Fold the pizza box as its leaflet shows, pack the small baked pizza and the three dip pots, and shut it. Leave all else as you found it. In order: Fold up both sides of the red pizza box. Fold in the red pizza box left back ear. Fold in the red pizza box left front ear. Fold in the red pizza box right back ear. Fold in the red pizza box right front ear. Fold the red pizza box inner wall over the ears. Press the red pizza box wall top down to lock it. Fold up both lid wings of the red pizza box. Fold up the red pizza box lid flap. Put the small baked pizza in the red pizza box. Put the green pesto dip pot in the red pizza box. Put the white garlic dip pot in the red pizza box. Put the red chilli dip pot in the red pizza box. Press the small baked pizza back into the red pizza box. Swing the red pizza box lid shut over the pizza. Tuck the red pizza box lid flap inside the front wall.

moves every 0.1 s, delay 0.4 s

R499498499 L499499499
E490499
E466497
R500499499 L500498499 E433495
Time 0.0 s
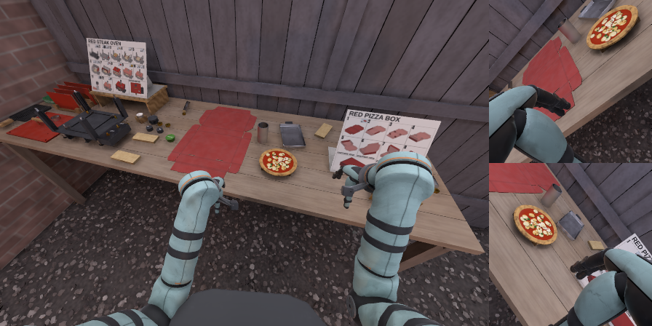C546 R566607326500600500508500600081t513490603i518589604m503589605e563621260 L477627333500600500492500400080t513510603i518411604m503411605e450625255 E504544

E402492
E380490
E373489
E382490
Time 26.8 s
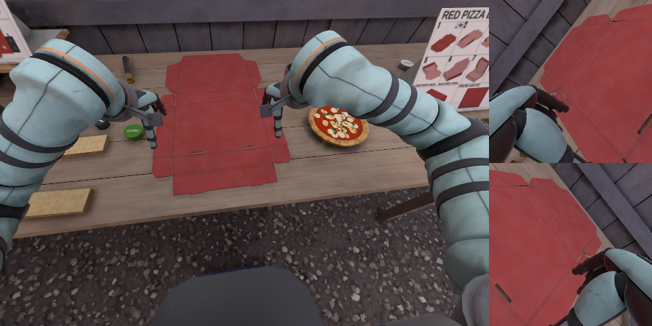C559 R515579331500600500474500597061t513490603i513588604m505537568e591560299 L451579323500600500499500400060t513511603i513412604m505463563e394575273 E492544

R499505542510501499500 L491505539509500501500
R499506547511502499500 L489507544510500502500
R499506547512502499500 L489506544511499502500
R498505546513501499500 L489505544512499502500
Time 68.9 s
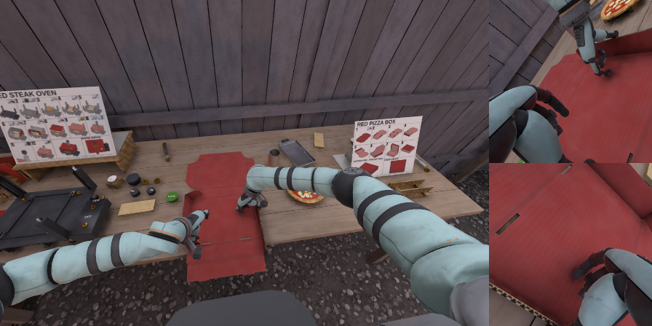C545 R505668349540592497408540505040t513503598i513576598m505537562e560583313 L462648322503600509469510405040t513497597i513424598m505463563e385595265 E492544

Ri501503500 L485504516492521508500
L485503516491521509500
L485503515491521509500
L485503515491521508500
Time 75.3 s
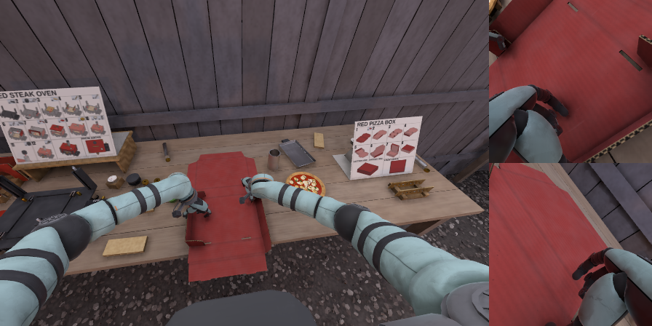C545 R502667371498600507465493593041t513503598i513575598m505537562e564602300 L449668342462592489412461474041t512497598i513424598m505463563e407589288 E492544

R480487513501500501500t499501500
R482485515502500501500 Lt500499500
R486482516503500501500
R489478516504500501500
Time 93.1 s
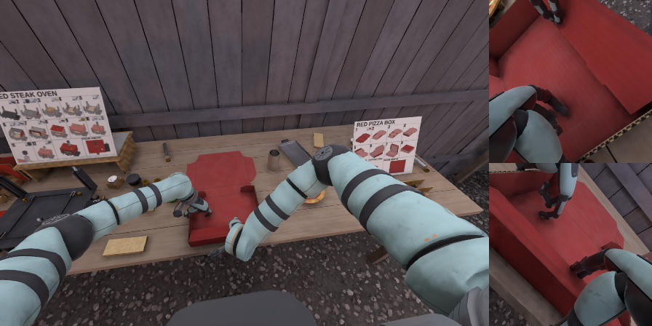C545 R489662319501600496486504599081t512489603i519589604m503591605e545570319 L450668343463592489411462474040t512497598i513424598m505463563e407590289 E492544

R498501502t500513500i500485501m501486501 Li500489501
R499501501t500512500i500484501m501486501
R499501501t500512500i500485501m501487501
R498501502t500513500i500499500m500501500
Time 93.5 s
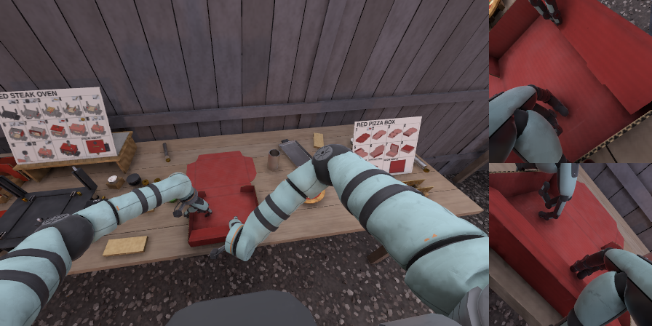C545 R489662320501600496486504599081t512494604i518587604m503588604e546570319 L450668343463592489411462474040t512497598i513424598m505463563e407590289 E492544

R498501502t500505500i500496500m500499500
R498501501t501503500m500501500
R499501503 Li500489500
R498501503498499500500 Li500489500
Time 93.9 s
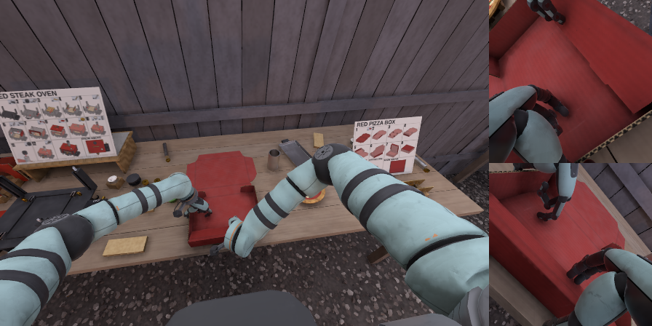C545 R489662321501600495486505599055t512509604i518575605m503578605e545569319 L450668343463592489411462474040t512497598i513424598m505463563e407590289 E492544

R498501504
R498501504499500500500t500505499i500493500m500495499
R499501503t500506499i500493500
R499502503496500499500t500508499i500492500m500494500
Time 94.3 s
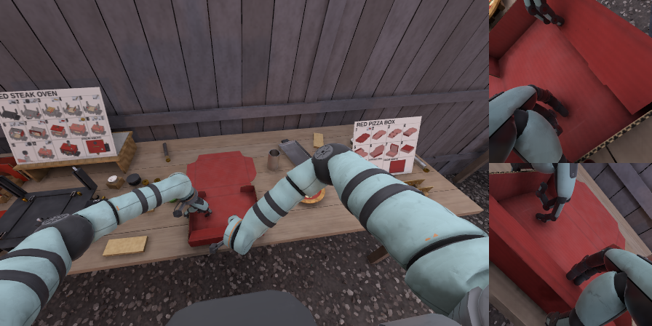C545 R488662323501600495486505599048t513515605i518573605m503577605e545569319 L450668343463592489411462474040t512497598i513424599m505463563e407590289 E492544

R499503502489500498500t500508499i500491500m500495500
R500504502485500498500t500510498i500491499m500496500
R500504502483500498500t501511498i500490499m500496500
R499504502484500498500t501512498i500490499m500496500e496495501
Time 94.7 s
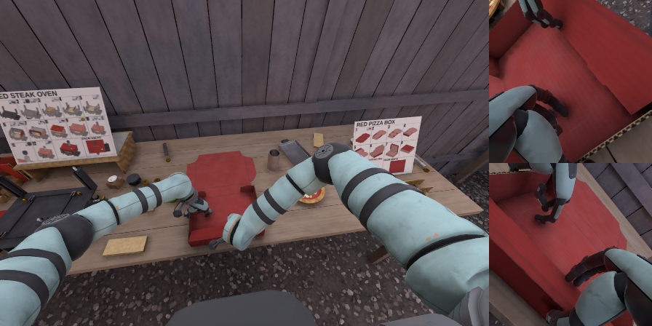C545 R488662324501600494485506599042t513518604i518570605m503574605e545569319 L450668343463592489411462474040t512497598i513424598m505463563e407590289 E492544

R499504502488500498500t501513497i500490499m500496500
R499504501493500499500t501515496i500490498m500496499
R499505501t501517495i500489498m500496499
R500506501t501518495 Li500490500
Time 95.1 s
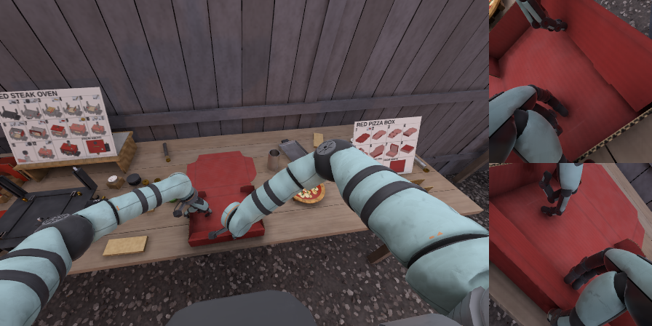C545 R488663325504597474486526596036t513519604i518566605m503569605e546567320 L450668343463592489411462474040t512497598i512424598m505463563e408590289 E492544

R500506501t502519495i500490499m500497500
R500506501501500500500t502520495 Li501490500
R499506501502500500500t502520494
R499505501503500501500t502519495
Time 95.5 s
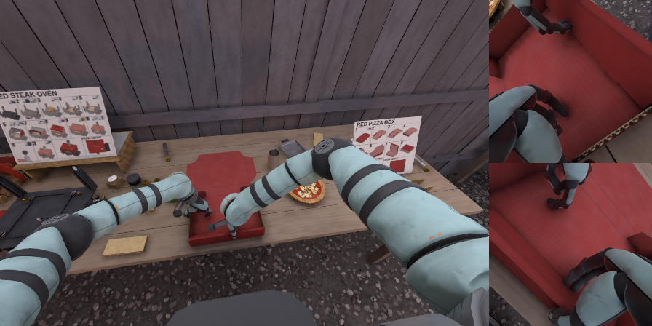C545 R487665325505593463487537592030t513521604i518562605m503564604e544566320 L450668343463592489411462474040t512497598i512424598m505463563e407590289 E492544

R500504502t501514496i500498499m500501500
Rt501510498i500501500m500503500
Rt501506499i500504501m500504501 Li502491501
Rt501505499i500504501m500504501
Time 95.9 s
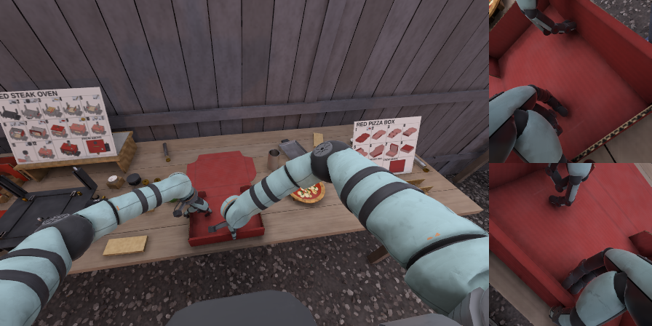C545 R487666325505593465487536592024t513522604i518557604m503561604e544568320 L450668344463592489412462473040t512497598i512424598m505463563e407590290 E492544

hold
R500502501t501510498i500499500m500500499
Rt501514496i500496499m500498499
Rt502521494i500491498m500496499
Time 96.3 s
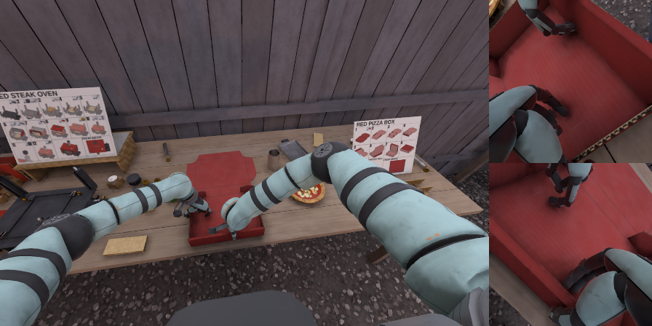C545 R487667325504594467486534593027t513521604i518558604m503563604e544568320 L450668343463592489412462473040t512497598i512424598m505463563e408590290 E492544

R500502500t503529490i499485497m500493499
Rt503528490i499485496
R500501501t503528490i499483496m500494499 Li501491501
R500501501i500484495
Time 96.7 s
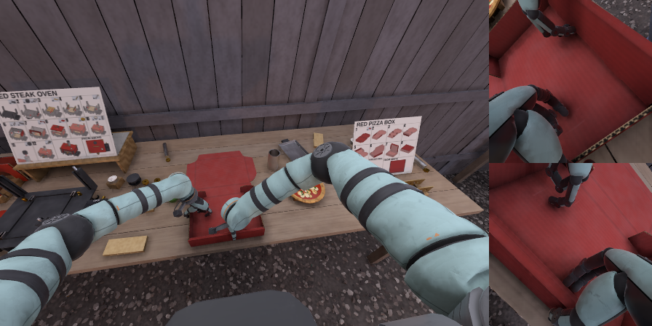C545 R487667325504594467486534593030t513520604i518561605m503565604e544568319 L450668343463592489411462473040t512497598i513424598m505463563e407590289 E492544

hold
R501501500
hold
R500502500 Li501492501
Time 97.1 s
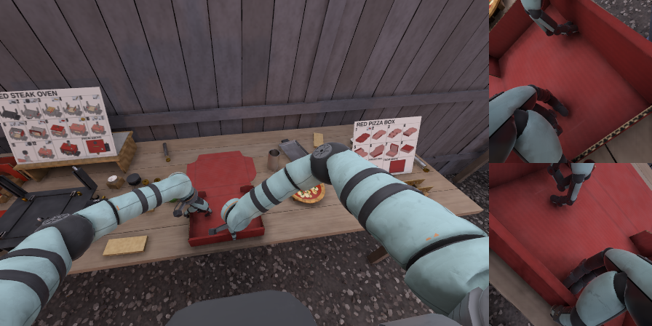C545 R487667324504594466486534593024t513524603i517560605m503561604e544569319 L450668343463592489412462473040t512497598i513424598m505463563e408590290 E492544

R500502500
R500502499
R501502498
R501503498500500500500
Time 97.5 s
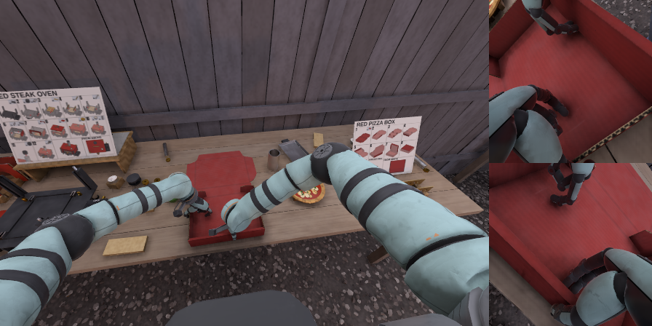C545 R488667324504594467486533593023t513525604i518560605m504561604e544569319 L450668343463592489411462473040t512497598i513424598m505463563e408590289 E492544

R500503498501500500500
R501503497501500500500
R501503497501500500500
R501503497503500500500
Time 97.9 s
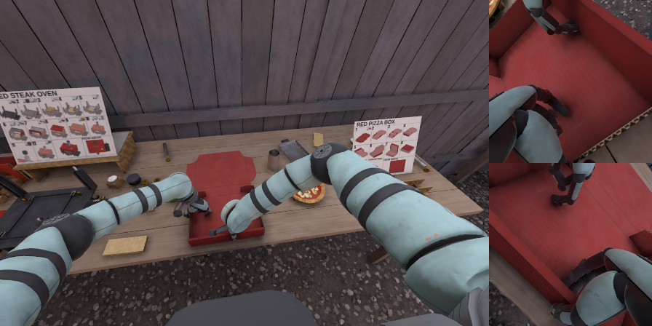C545 R488667324504594467486533593022t513526603i518559605m504561604e544569319 L450668343463592489411462473040t512497598i513424598m505463563e408590289 E492544

R501503496506500501500
R501503496509500502500t503521491i499483495m500494499
R501503495510500502500
R501503495510500501500
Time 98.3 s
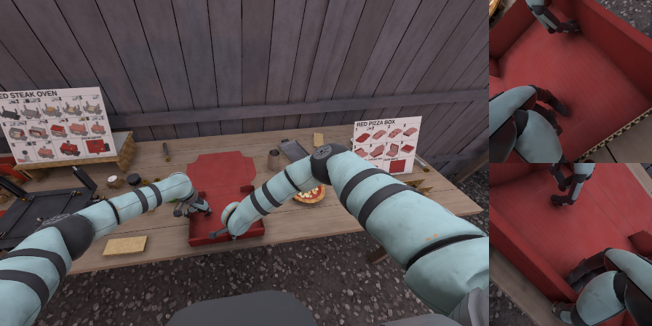C545 R488668323504595470486530594020t513527603i518559605m504561604e544569319 L450668343463592489411462473040t512497598i513424598m505463563e408590289 E492544

R501503496510500501500e496508497
R501503496511500502500e498511496
R500502496511500502500t502520492i499480494m500492497e505519494
R500502497509500502500e508520493
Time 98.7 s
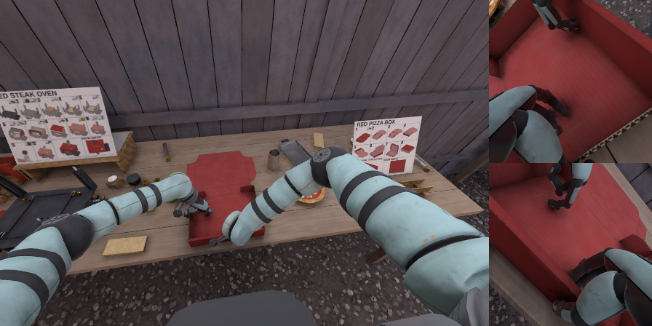C545 R488668322502598483486517597017t513529603i518559605m504560604e545571318 L450668343463592489411462473040t512497598i513424598m505463563e408590289 E492544

Li500491501
hold
hold
R500502500496500499500
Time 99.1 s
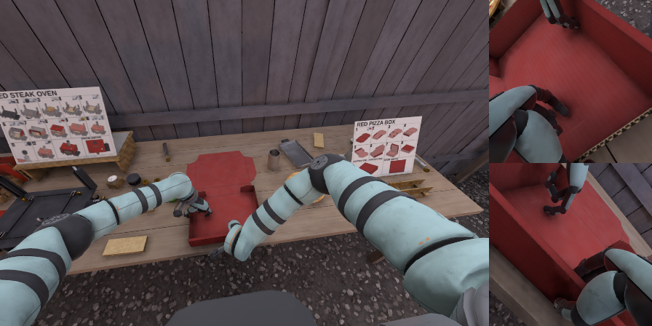C545 R488668322500600499486501599016t513532602i518559605m503560604e545576317 L450668343463592489411462474040t512497598i513424598m505463563e408590289 E492544

R501502500493500499500i500479493m500491497
R501502500491500499500
R500502500490500498500
R500503500490500498500
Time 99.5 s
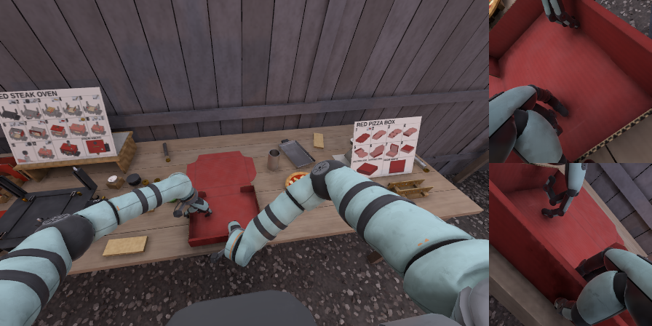C545 R488668322499600503485497599015t513532602i517559605m503560604e546578316 L450668343463592489411462474040t512497598i513424598m505463563e408590289 E492544

R500503499492500499500
R501503497499500500500i499482494m501493499
R501503496506500501500
R501502495509500502500
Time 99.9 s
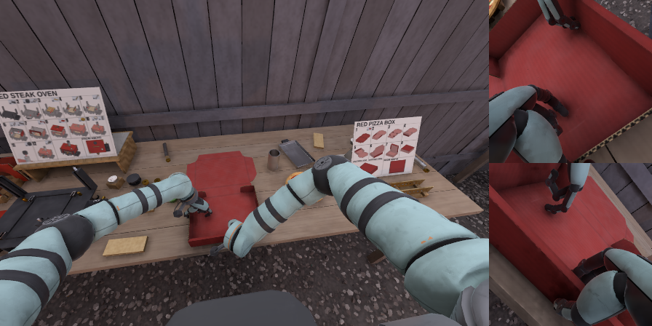C545 R488668322502600491485509599015t513531603i518558605m503559604e547575317 L450668343463592489411462474040t512497598i513424598m505463563e408590289 E492544

R501502495510500502500
R500502496506500501500e497506498
hold
hold
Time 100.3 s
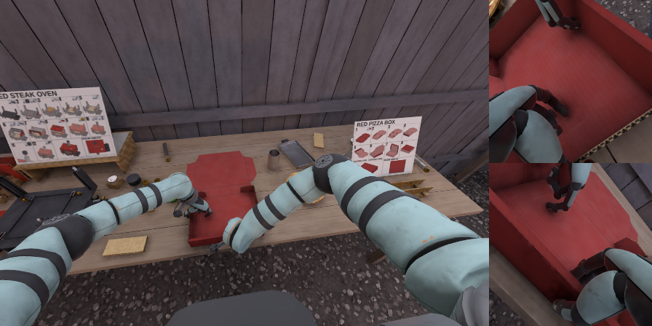C545 R488668322502600491485510598015t514530603i518557605m504558604e547575317 L450668343463592489411462474040t512497598i513425598m505463563e408590289 E492544

hold
R500502499495500499500
R500502500490500499500
R500502500488500499500
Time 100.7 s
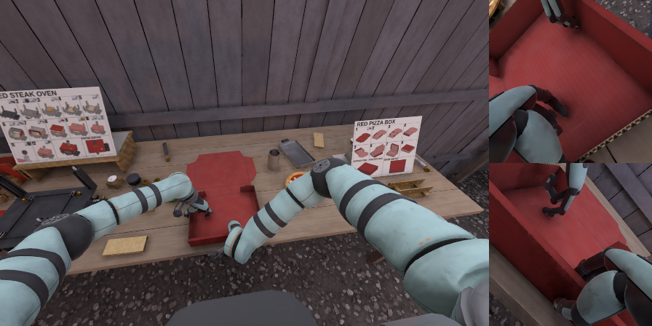C545 R488668322500600500485500599014t514531603i518558605m504558604e546577316 L450668343463592489411462474040t512497598i513425598m505463563e407590289 E492544

R500503500490500498500
R500503498498500500500
R501502496506500501500 Li500490501
R501502496509500502500
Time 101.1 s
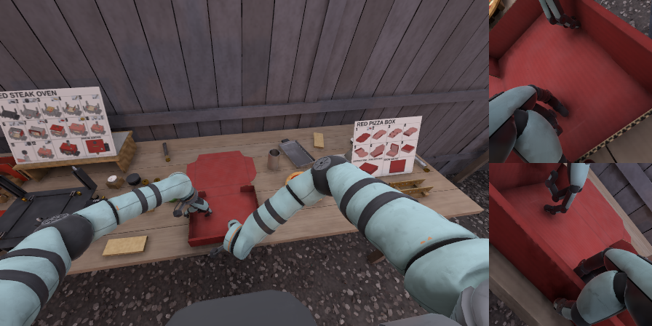C545 R488668322501600493485507599014t514531603i518557605m504558604e546576317 L450668343463592489411462474040t512497598i513425598m505463563e407590289 E492544

R501502496509500502500e497508496
R500502497506500501500
Ri499482494m500494497
hold
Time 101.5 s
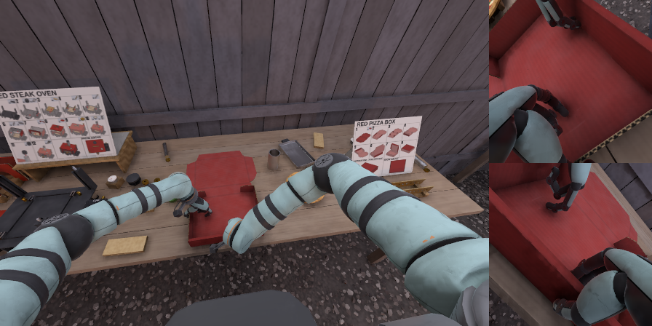C545 R488668322502600491486509599014t514530603i518557605m504557604e547575317 L450668343463592489411462474040t512497598i513425598m505463563e407590289 E492544

hold
R500501500496500499500t501510497i500491498m500497499
R500501501493500499500t500499500i500499500m500500501
R500501502492500499500i500501500
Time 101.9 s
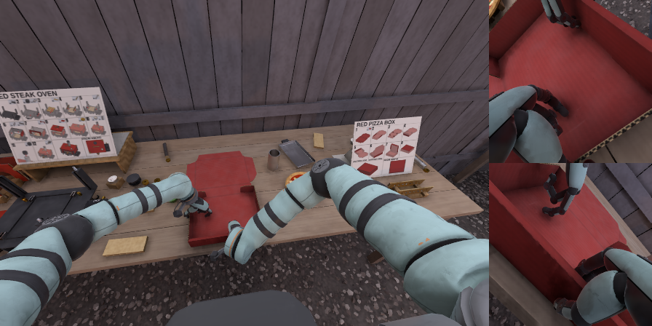C545 R488668322500600500485500599013t513531603i518557605m504558604e546577316 L450668343463592489411462474040t512497598i513424598m505463563e407590289 E492544

R499500503492500499500i499500500
R499500503492500499500i500499500
R499500503492500499500
R500500503492500499500t500504499
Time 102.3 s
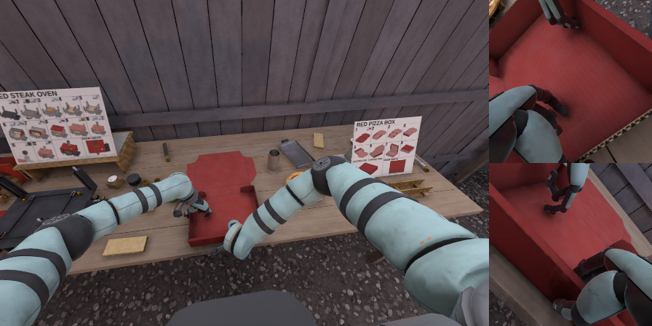C545 R488668322501600494486506599016t513530603i518558605m504558604e546576317 L450668343463592489411462474040t512497598i513424598m505463563e408590289 E492544

R500500503491500499500t500506498m500499499
R500500503491500498500t500507498 Li500490500
R499501503492500499500t500508498i500498499e496496501
R499500502495500500500t500501500i500499500m500502501
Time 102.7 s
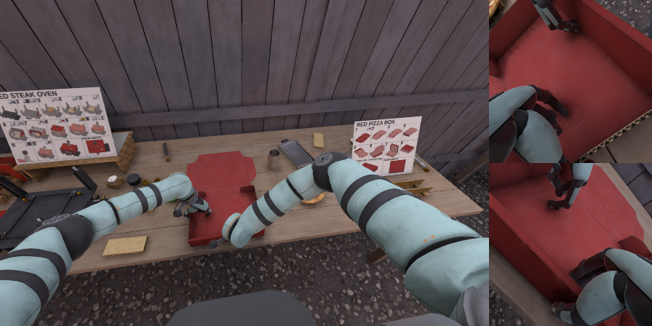C545 R488668323503598482486518597019t513527604i518558605m504558604e546574318 L450668343463592489411462474040t512497598i513424598m505463563e407590289 E492544

Rt500505499i500497500m500501501
Rt501509498i500494499m500499501
Rt501515495i499492498m500496499
Rt502517495i499491498
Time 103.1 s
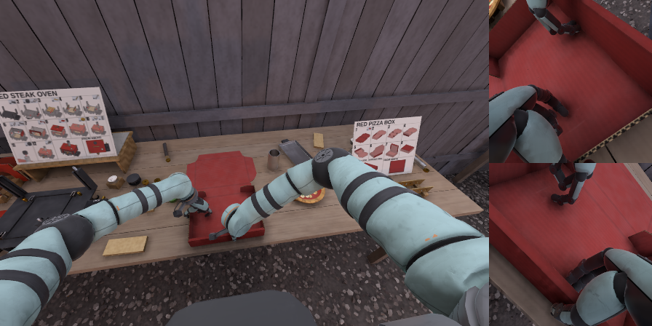C545 R487669323504595470486530594020t513525604i518558605m504558604e546572318 L450668343463592489411462474040t512497598i513424598m505463563e407590289 E492544

R500499501499500499500t503525490i499485496m500494498
R500499501498500499500t503527488i500483494m500493498
R500498501t503527488m500493498
R500498501498500500500t503527488
R500498501
hold
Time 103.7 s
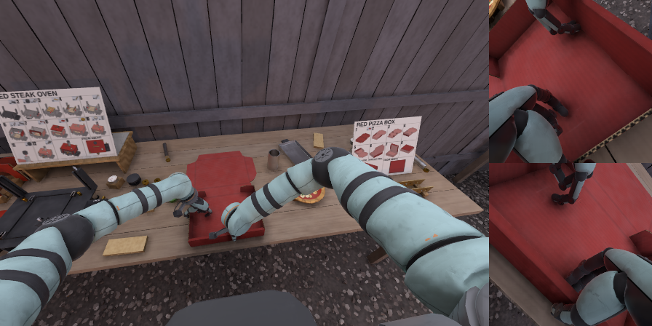C545 R487669324504595469486531594018t513526604i517556605m504557604e545571319 L450668343463592489411462474040t512497598i513424598m505463563e408590289 E492544

R500498500
R499498500500500500500
R499498500501500500500 Li501490501
R500498500502500500500
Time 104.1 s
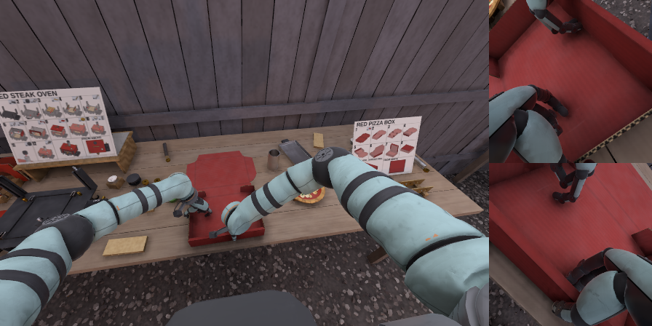C545 R488669323504594467486533593014t513528603i519554604m504555604e546571319 L450668343463592489411462474040t512497598i512424598m505463563e407590289 E492544

R500499499503500500500
R500499499504500500500
R500499498507500501500
R500499497509500502500
